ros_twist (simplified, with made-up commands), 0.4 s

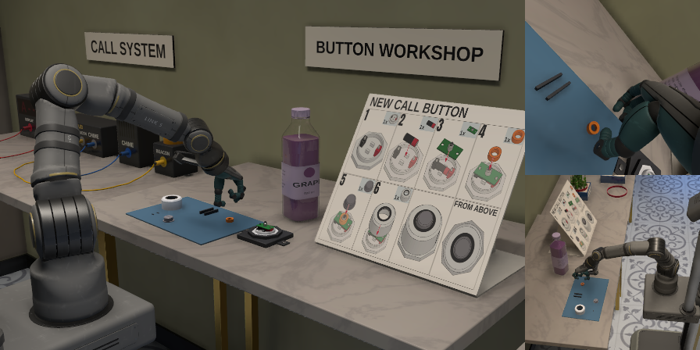R 527 64 44, -1 0 -100, 100 -2 -1, 18, tips 13 18 90, 14 61 91, 5 36 62. Base. Camera -470 -984 513, 70 66 -26, 68 -73 -1

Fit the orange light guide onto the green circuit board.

twist: {linear: {x: -0.002, y: -0.002, z: -0.075}, angular: {x: 0.00, y: -0.02, z: 0.00}}
gripper: {position: 0.018}
thumb: {thumb_x: 0.001, thumb_y: 0.003, thumb_z: 0.000}
index: {index_x: 0.000, index_y: -0.003, index_z: 0.000}
middle: {middle_x: 0.000, middle_y: 0.000, middle_z: 0.000}
cmd_vel: {linear: {x: 0.000, y: 0.000}, angular: {z: 0.000}}
